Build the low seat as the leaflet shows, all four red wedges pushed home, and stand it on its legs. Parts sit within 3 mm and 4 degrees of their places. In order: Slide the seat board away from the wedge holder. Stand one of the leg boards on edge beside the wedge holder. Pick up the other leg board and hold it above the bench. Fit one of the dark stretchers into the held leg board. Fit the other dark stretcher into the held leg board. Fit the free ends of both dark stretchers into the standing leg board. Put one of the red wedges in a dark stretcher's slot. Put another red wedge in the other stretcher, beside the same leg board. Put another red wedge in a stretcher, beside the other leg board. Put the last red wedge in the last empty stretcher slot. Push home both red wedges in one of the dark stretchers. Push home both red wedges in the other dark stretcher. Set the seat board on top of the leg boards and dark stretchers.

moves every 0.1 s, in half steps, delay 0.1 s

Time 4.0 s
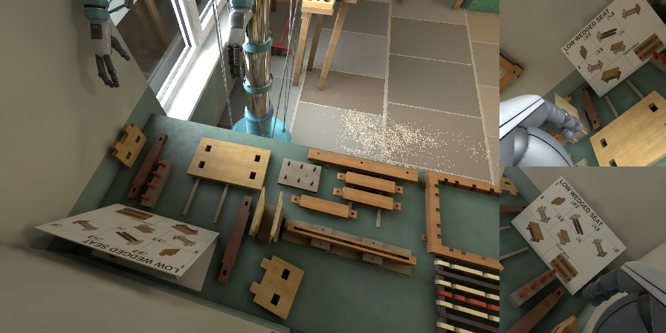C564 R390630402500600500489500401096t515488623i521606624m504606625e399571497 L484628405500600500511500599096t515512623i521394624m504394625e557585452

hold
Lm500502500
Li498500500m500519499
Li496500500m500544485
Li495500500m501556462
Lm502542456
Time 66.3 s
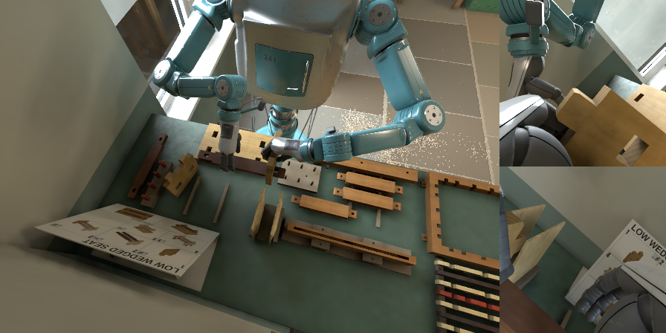C564 R479664339503600493471494404053t515513624i521581626m504580625e426642404 L512667340472596508591529472016t516469624i521438625m504438626e612639352

R434466513503530500500 L500498500
R426488516501536499500
R423500517503538497500 Lt499484495i500510497
R420502517504538498500e467484527
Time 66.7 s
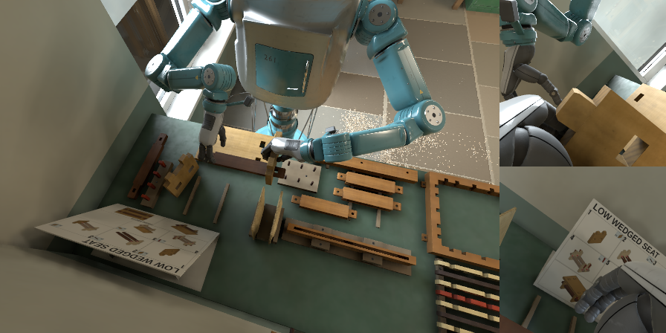C564 R465658342503600493450496414050t515515624i521579626m505579626e421638406 L512668340472596508591529472016t516469624i521438625m504438626e612639352

R420502517504538498500e460466526
R423504517503538500500e459460528
R423510517503538500500e462460527
R422512518501536499500e469476531
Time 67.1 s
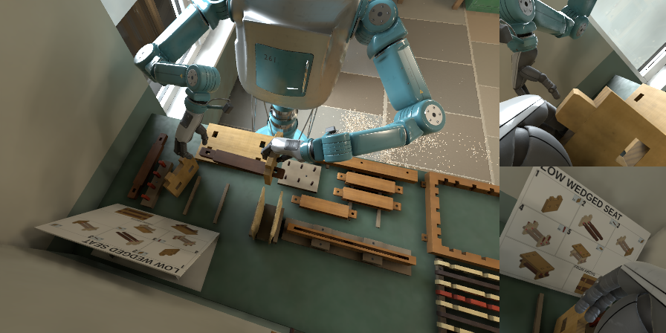C564 R448659345502600495428498431050t515515624i521579626m505579626e414633412 L512667340472596508591529472016t514468624i521438626m504437626e612639352

R420518517503536497500e477492531
R421522515504538498500e483502528
R423528517504538498500e486508528
R423534517501536499500e486508528
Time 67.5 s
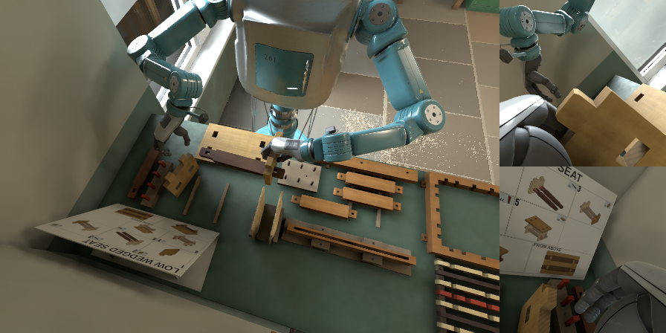C564 R431663349503600496411501454050t515515624i521579626m505579626e408630418 L512667340472596508591529472016t514468624i521438626m504437626e612639352

R422538518501536499500
R422542518503538500500
R423548517503538500500
R423552517501538499500 Lt502485496
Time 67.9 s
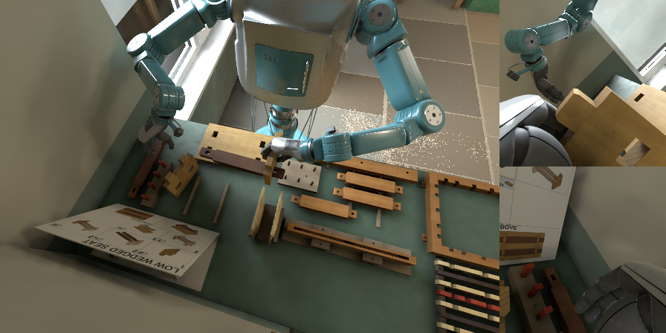C564 R414671352503600497402503480050t515515624i521579626m505579626e406632424 L512667340472596508591529472016t514468624i521438626m504437626e612639352

R423554517503536497500
R422554518504536498500
R420556517503538500500
R424558515501536499500e506508497
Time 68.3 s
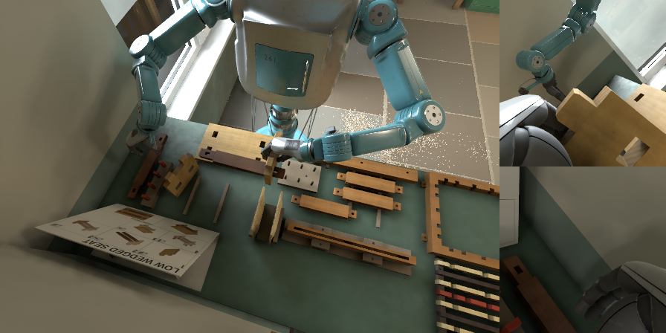C564 R397683356505600499400505508050t515515624i521579626m505579626e406635427 L512667340472596508591529472016t515468625i521438626m504437626e612639352

R443562513500528500500
R461562508500518500500
R480554504501510501500
R494538500
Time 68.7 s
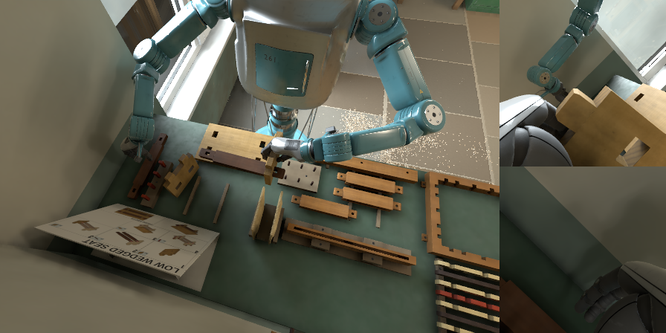C564 R385696358506600499404506527050t515515624i521579626m505579626e407638426 L512668340472596508591529472016t515468625i521438626m504437626e612639352

R501520501
hold
hold
hold
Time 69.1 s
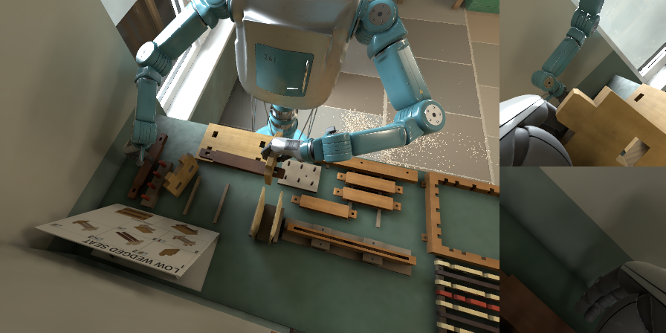C564 R385700358505600499404505527050t515515624i521579626m505579626e409640425 L512667340472596508591529472016t515468625i521438626m504437626e612639352

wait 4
R499524499
R499550499499498499500
R500552500
R500538500
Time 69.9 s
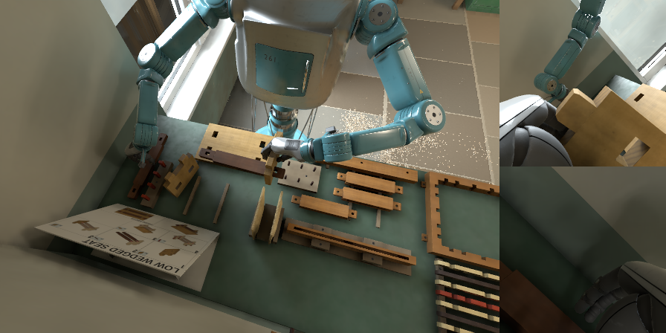C564 R385705358505600499404506527050t515515624i521579626m505579626e410642424 L512667340472596508591529472016t515468625i521438626m504437626e612639352

R500520500
hold
R501504501
Rt500502500i500497500m500497500
Rt500504500i500495500m500495500
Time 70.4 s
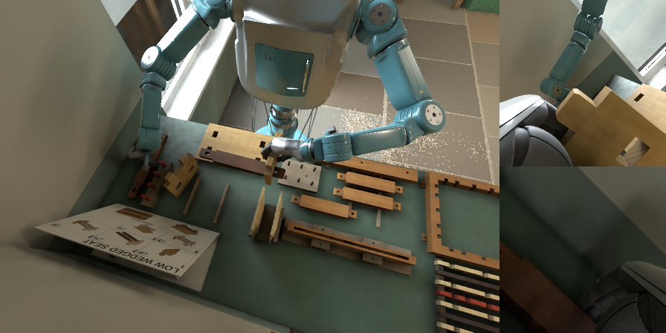C564 R385710358505600498404505526049t515515624i521579626m505579625e412644424 L512667340472596508591529472016t515468625i521438626m504437626e612639352

Rt500504500
Rt500504500i500494500m500495500
Rt500504500i500494500m500495500
Rt500504500i500494500m500495500
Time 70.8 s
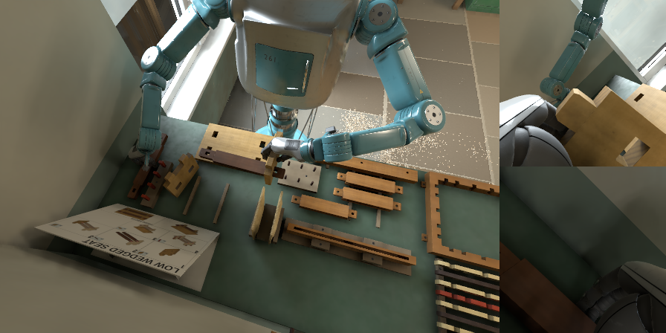C564 R385710358505600498404505526042t515518624i521577626m505574625e411644424 L512667340472596508591529472016t515468625i521438626m504437626e612639352

Rt500499500i500494500m499500500
Ri500496500
Rt500507499i500495499m500497499
Rt501514498i499492498m500495499
R503498500t501519496i499489497m500493498
R501472499t501517496
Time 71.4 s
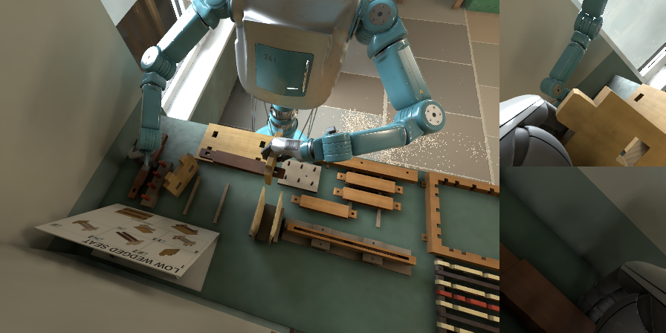C564 R385710358505600498404505526038t515519625i521572626m504572626e411644424 L512667340472596508591529472016t515468625i521438626m504437626e612639352

R500442500
R500424500i500489498m501493498e479466508 Lm500508496
R499426501e480466504
R500444500
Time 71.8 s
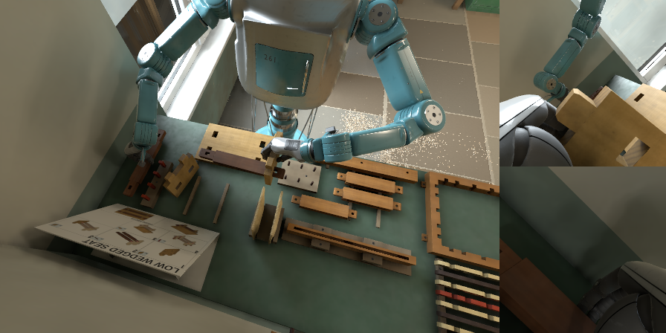C564 R385700358505600498404505526037t515520624i521572625m504572625e409641425 L512667340472596508591529472016t515469625i521438626m504437626e612639352

R500464500
R500482500
hold
hold
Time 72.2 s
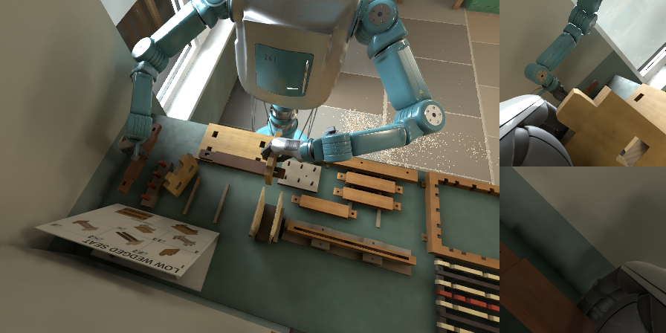C564 R385692358505600498404506526037t515520624i521572626m504572625e407637426 L512668340472596508591529472016t515469625i521438626m503438625e612639352

hold
R520480502500488500500 L497498497493498507500
R541458502501474501500t501514498i500491498m500494499 L496500496487496515500t500487496i500508497m501507497
R553446504501468501500t500513498i500492498 L497500494485496513500t500489496m501506497
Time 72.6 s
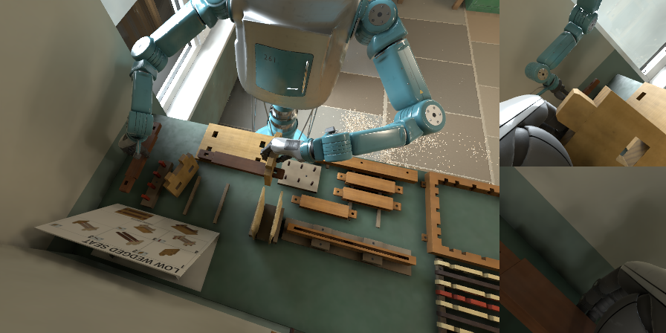C564 R387691358506600499403506523037t516520624i521572626m504572625e406637427 L511668339470595506591530472016t515469625i521438626m503438625e612640352

R557444506500464500500t500512498m500495498 L498500496489498509500t500489497i500507498
R560442506500462500500t501512498i499493498m500495498 Lt500490497
R560442506501462501500t501511498i499493499 Li499506498
R558444504503464500500i500494499m500496499 L500496500
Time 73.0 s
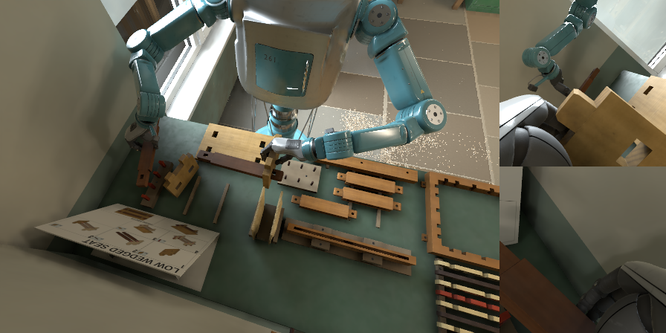C564 R400677360504600500400504493037t515519624i521572625m504572625e403633431 L510668338464593498589534471017t515470624i522438625m504437625e614641354

R560446503501464499500e492476503 Li499505498
R560452506501462499500 Lt501490498
R558456504501462501500 Lm500506498
R558462504501462501500
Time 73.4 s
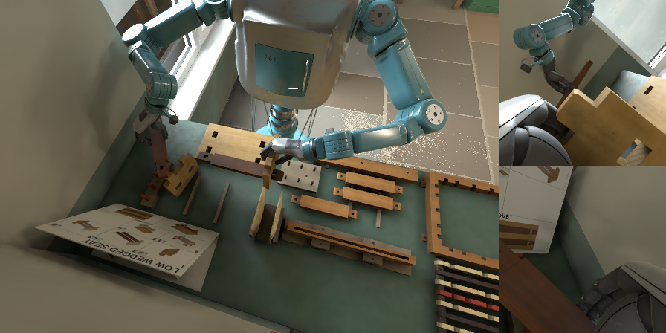C564 R411667360504600502405504469038t516519624i522572625m504572625e401629432 L510668338464593498589534471017t515470624i521438625m504437625e614641354

R561466504501462499500
R560472506501464499500
R558478504500464500500
R558484504500462500500
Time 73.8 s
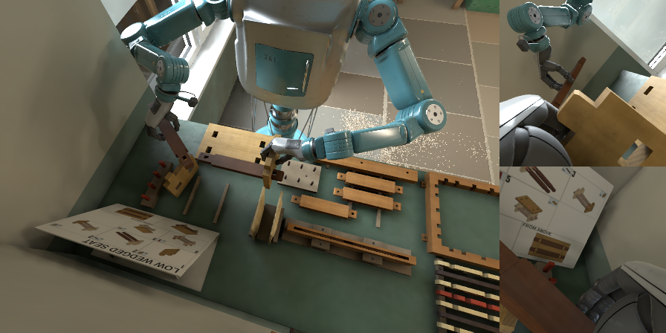C564 R426660362502600504419504442038t516519624i522572625m504572625e401627431 L510668338464593498589534471018t515471625i521438625m504438626e614641354

R560486506503462500500
R560492506503464500500
R560496503500464500500e504496487
R561500504500462500500
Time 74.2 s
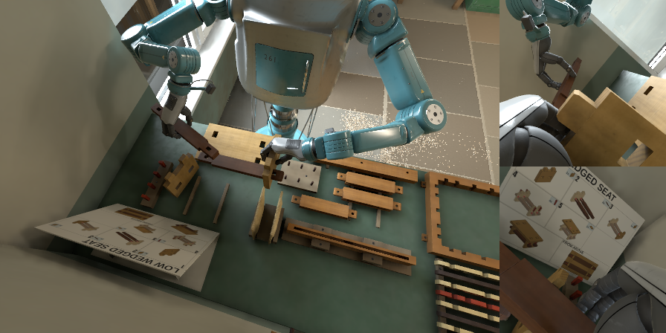C564 R437657363500600505436504424038t516519624i522572625m504572625e402627429 L510668338464593498589534471018t515471625i521438625m504438626e614641354

R561502504500462500500
R565508502500462500500
R569518501503466500500
R568536497503476500500
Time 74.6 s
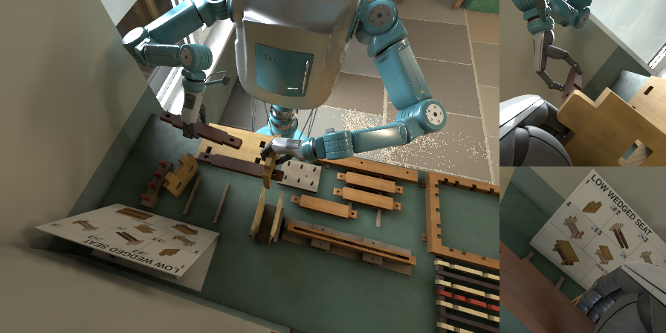C564 R452659363498600505463504407038t516519624i522572625m504572625e403628426 L510668338464593498589534471018t515471625i521438625m504438626e614641354

R565550491500484500500
R557548487
R550538486
R542522489
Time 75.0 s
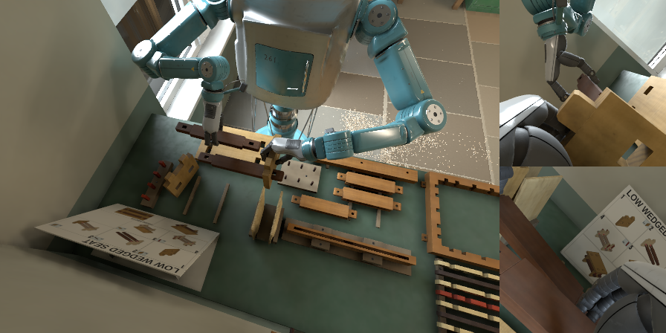C564 R465668361497600505472504404037t516519624i522572625m504572625e410634418 L510668338464593498589534471018t515471625i521438625m504438626e614641354

R534510493
R518502495
R506498497
hold
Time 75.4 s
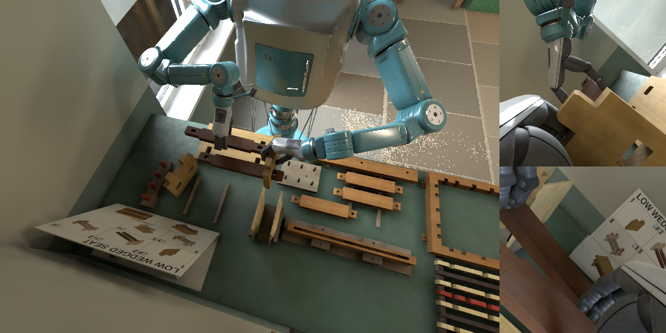C564 R471671360497600505472504404037t516519624i522572625m504572625e415637413 L510668338464593498589534471018t515471625i521438625m504438626e614641354

hold
R512514505498502490500e496508510
R522528509495506482500e498520517
R519522506495506487500e502518510
R514508499
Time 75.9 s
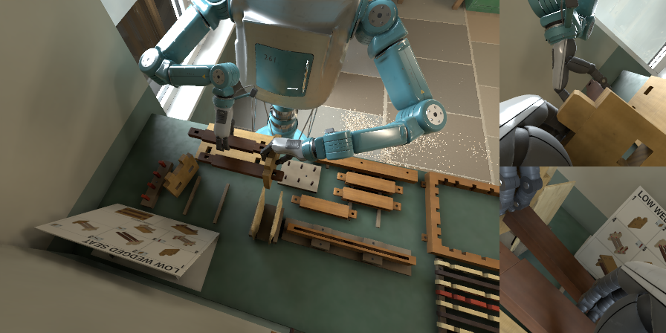C564 R474673360504600504470505405037t516519624i522572625m504572625e415639414 L510668338464593498589534471018t515471625i521438625m504438626e614641354

R515500495
R514498496
R508498497
hold
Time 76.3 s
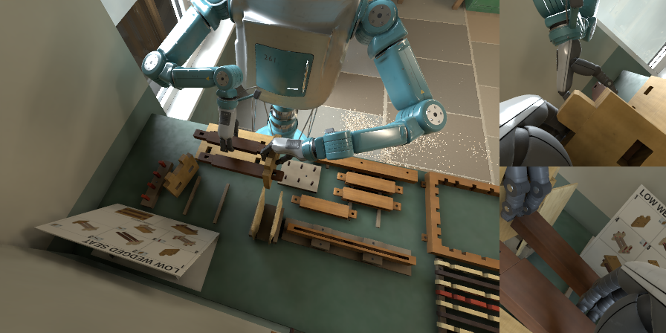C564 R477675360506600503469504405038t516519624i522572625m504572625e417641413 L510668338464593498589534471018t515471625i521438625m504438626e614641354

R500498500
Lt502489497i500504499m500505497
R503498500t501512498i499493499m500495499
R518498495t501517497i499490498m500494498
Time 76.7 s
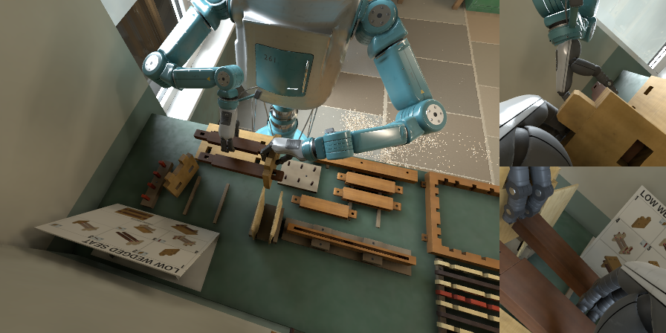C564 R477674360506600503469504405037t516519624i522572625m504572625e417641413 L510668338464593498589534471018t515471625i521438625m504437626e614641354

R533498490m500493498
R542496487i500489498
R542496487
R535496488
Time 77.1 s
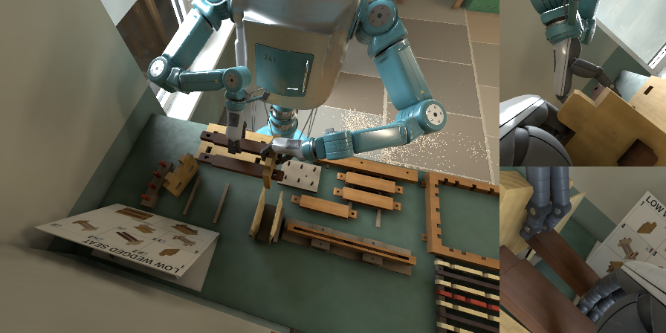C564 R483674358506600503469504405037t515520624i521572626m504572625e422642408 L510668338464593498589534471018t516471625i522438625m504437625e614641354

R526496492 L500498500500500503500
R515498495
hold
hold
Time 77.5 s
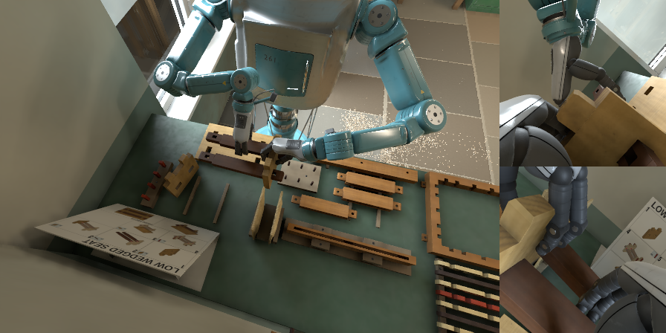C564 R489674356506600503469504405037t515520624i522572626m504572625e427642403 L510668338464593498589534471018t515471625i522438625m504437625e614641354

hold
hold
L501498501500498500500t501484496i499507498m500507498
Lt502482495i499508497m501507497
Rt502513498i499492499m500495499
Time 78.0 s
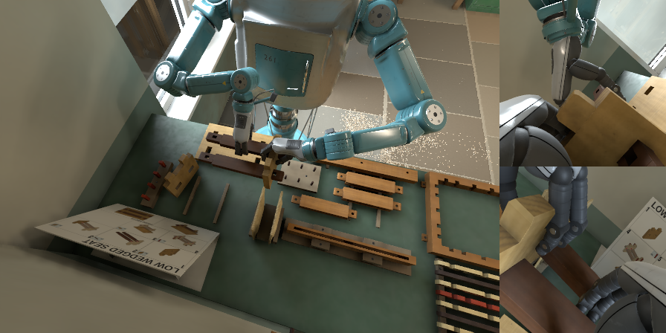C564 R489674356506600503469504405037t515520624i522571626m504572625e427643403 L510668338464593498589534471018t515471625i522438625m504437625e615641354

Rt501504500i500497500m500498500 Lt502482495m501508497
Rt500499500i500501500m500501500
Rt500499500i500501500m500501500
Rt500499500i500502500m500502500
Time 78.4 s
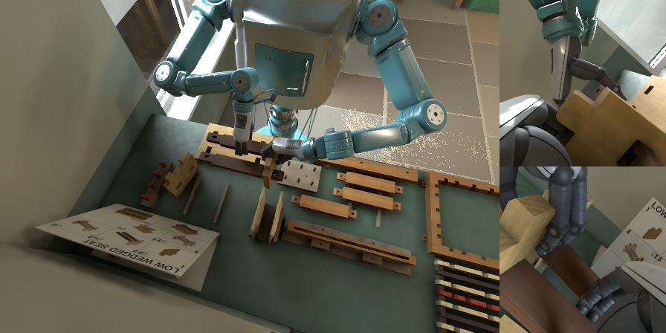C564 R489674356506600503469504405039t515518625i521572626m504572626e427643403 L510668338464593498590534471017t515470625i521438625m504437626e615641354

Rt500498500i500502500m500503500
Rt500495500i500507500m500506500
Rt500494499i500508499m500507499
Rt500496499
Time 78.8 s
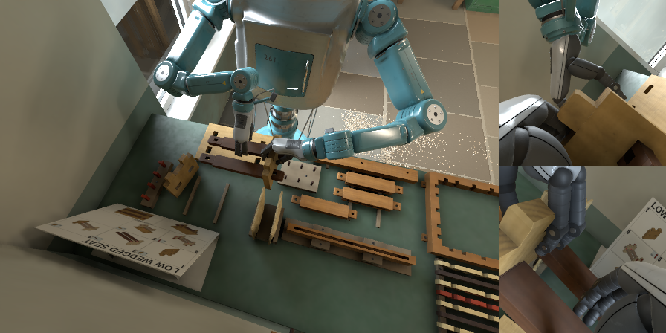C564 R489674356506600503469504405045t515516625i522576626m504576626e427642403 L510668338464593498590534471018t515470625i521438625m504437626e615641354

Rt500498500
Rm500501500
hold
Rt500501500i500499500
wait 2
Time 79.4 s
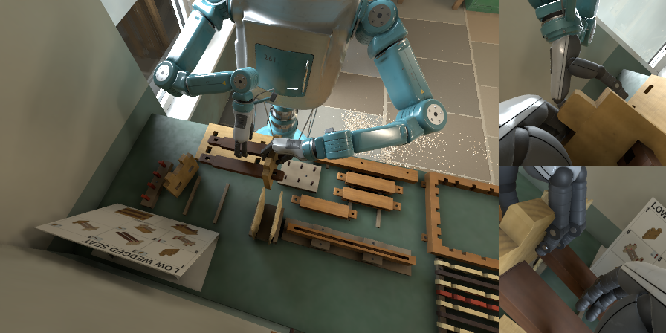C564 R489674356506600503469504405054t515512624i522582625m504581625e427642403 L510668338464593498590534471018t515470625i521438625m504437626e615641354

R500470500
R497440500500498500500t500503500i500497500m500497500e492456482
R481436497500486500500t500505500i500495500m500495500e473446494
R461450492500476500500i500495500e454458521
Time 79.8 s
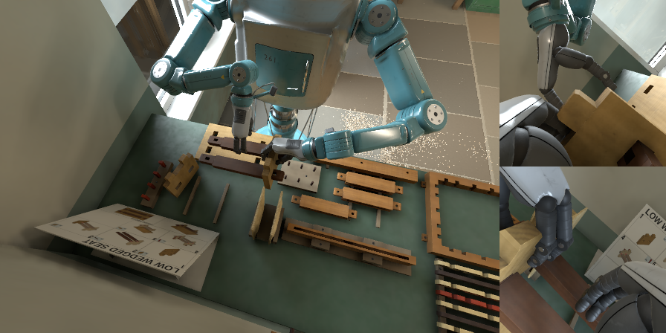C564 R488666355506600503471504404051t515513624i521580625m504580625e427638401 L511668338464593498590534471018t515470625i521438625m504437626e615641354

R447476487500468500500t500501500i500499500m500499500
R441496485499464501500t500506500i499496500m500498500 L501498501502498504500
R440506486497462500500t500501500i500499500m501500500 L516506503502496513500
R440508486497460500500t500506499i500496500m500497500 L527510506502494521500
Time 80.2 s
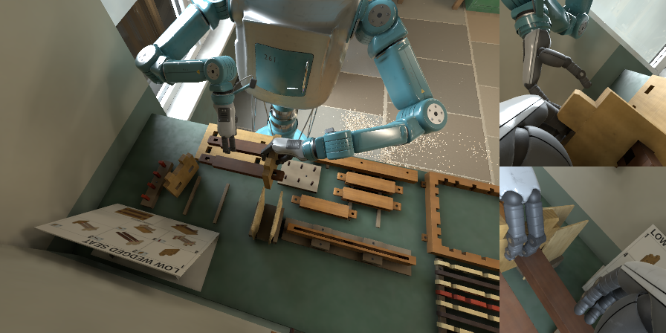C564 R477661353504600503495504400042t515518624i521575625m504576625e416632409 L511668338463593498589535472018t515470625i521438625m504437626e615641354

R438508485497462500500t500499500i500501500m500499500 L529510507504494520500
R438506485499462501500i500501500 L522504506504494514500
R438506485499462501500 L511502502500496508500e519498512
R440508486497460500500
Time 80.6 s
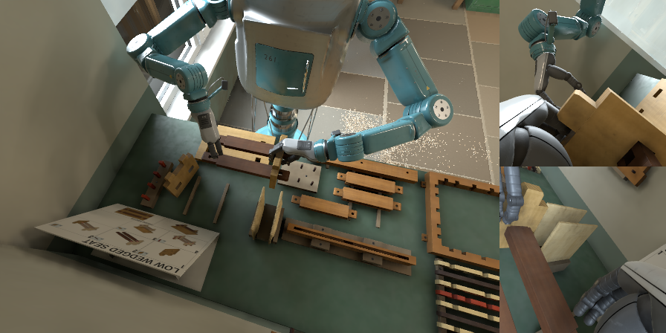C564 R464663349503600503524502403041t515519624i521575625m504575625e407630421 L516670339453588497586545477018t515470625i521438625m504437626e623644361

R437508486497460500500
R437508486499462501500 L500496500503500503500
R440508486499462501500 L500496500
R440508486497460503500
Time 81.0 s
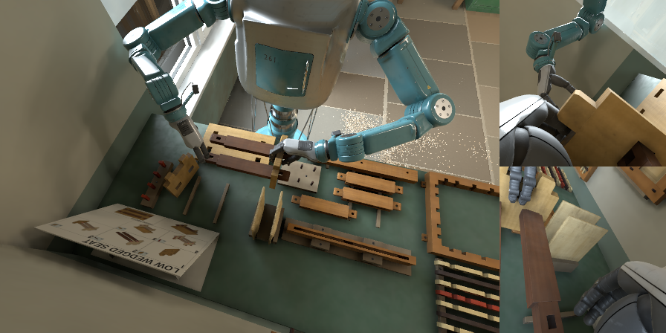C564 R450665346502600503550501414042t515518624i521575625m504575625e403629427 L516671339452588497586546477018t515470625i521438625m504437626e624643361

R440508486496460502500
R440508486499460501500
R438510485499460501500
R440512483497462503500 L500496500500500503500
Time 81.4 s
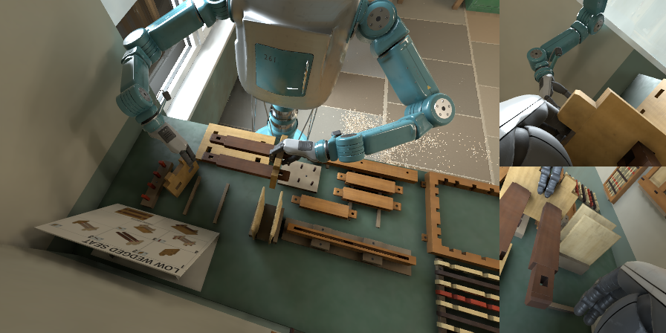C564 R437666343501600502573500432042t515518624i521575625m504575625e404629426 L516671339452588497586546477018t515470625i521438625m504437626e624643361

R447526487497466503500
R457538491499472501500
R476542494499484501500
R491536498
